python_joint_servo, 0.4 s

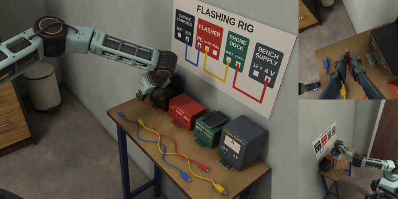R joints -33 81 -67 70 -78 -94 -128, 642 181 83, -2 59 -81, 100 3 0, 11. Torso joints 388. Camera 244 -634 745, 37 71 -60, 88 -47 0
arm.servo_j([-0.577, 1.412, -1.172, 1.221, -1.362, -1.639, -2.230])
arm.gripper.move(0.011)
torso.move(0.388)

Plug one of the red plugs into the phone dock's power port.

arm.servo_j([-0.571, 1.352, -1.205, 1.437, -1.301, -1.553, -2.094])
arm.gripper.move(0.000)
torso.move(0.390)
